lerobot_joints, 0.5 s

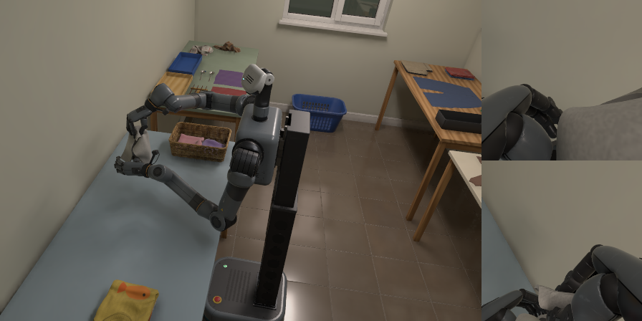R joints 64 43 -47 115 51 -79 45, 583 21 1171, 12 6 -99, 84 52 14, 1, tips 18 32 123, 24 50 125, 6 49 125, -13 48 121. L joints 8 6 -29 96 -37 -25 130, 645 10 1023, 61 -78 -17, -79 -62 1, 40, tips 17 -18 124, 26 -75 125, 6 -75 124, -15 -75 121. Torso joints 711. Base. Camera -18 1423 2098, 7 -82 -57, -98 -15 9
{"right_j1.pos": 64.4, "right_j2.pos": 42.5, "right_j3.pos": -46.6, "right_j4.pos": 115.2, "right_j5.pos": 50.9, "right_j6.pos": -78.9, "right_j7.pos": 44.6, "right_grip.pos": 1, "right_thumb_x.pos": 18.2, "right_thumb_y.pos": 32.3, "right_thumb_z.pos": 123.3, "right_index_x.pos": 23.7, "right_index_y.pos": 50.0, "right_index_z.pos": 124.8, "right_middle_x.pos": 5.6, "right_middle_y.pos": 48.7, "right_middle_z.pos": 125.1, "right_ring_x.pos": -12.7, "right_ring_y.pos": 48.0, "right_ring_z.pos": 120.9, "left_j1.pos": 7.6, "left_j2.pos": 5.7, "left_j3.pos": -29.1, "left_j4.pos": 95.9, "left_j5.pos": -37.1, "left_j6.pos": -24.8, "left_j7.pos": 130.3, "left_grip.pos": 42, "left_thumb_x.pos": 16.8, "left_thumb_y.pos": -18.2, "left_thumb_z.pos": 123.7, "left_index_x.pos": 26.0, "left_index_y.pos": -74.6, "left_index_z.pos": 124.7, "left_middle_x.pos": 5.6, "left_middle_y.pos": -75.1, "left_middle_z.pos": 124.4, "left_ring_x.pos": -15.1, "left_ring_y.pos": -75.1, "left_ring_z.pos": 120.9, "t1.pos": 711.3, "forward.pos": 0.0, "left.pos": 0.0, "turn_left.pos": 0.0}

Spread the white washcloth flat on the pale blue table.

{"right_j1.pos": 64.5, "right_j2.pos": 42.5, "right_j3.pos": -46.5, "right_j4.pos": 115.2, "right_j5.pos": 51.0, "right_j6.pos": -79.0, "right_j7.pos": 44.6, "right_grip.pos": 0, "right_thumb_x.pos": 20.2, "right_thumb_y.pos": 62.7, "right_thumb_z.pos": 110.5, "right_index_x.pos": 21.7, "right_index_y.pos": 31.1, "right_index_z.pos": 115.8, "right_middle_x.pos": 5.6, "right_middle_y.pos": 38.4, "right_middle_z.pos": 119.4, "right_ring_x.pos": -12.6, "right_ring_y.pos": 48.2, "right_ring_z.pos": 121.0, "left_j1.pos": 8.8, "left_j2.pos": 7.0, "left_j3.pos": -29.9, "left_j4.pos": 95.3, "left_j5.pos": -37.8, "left_j6.pos": -25.3, "left_j7.pos": 132.8, "left_grip.pos": 25, "left_thumb_x.pos": 16.9, "left_thumb_y.pos": -25.7, "left_thumb_z.pos": 123.7, "left_index_x.pos": 25.6, "left_index_y.pos": -64.7, "left_index_z.pos": 124.7, "left_middle_x.pos": 5.6, "left_middle_y.pos": -65.2, "left_middle_z.pos": 124.4, "left_ring_x.pos": -14.7, "left_ring_y.pos": -65.2, "left_ring_z.pos": 120.9, "t1.pos": 710.8, "forward.pos": -0.1, "left.pos": 0.0, "turn_left.pos": 0.0}
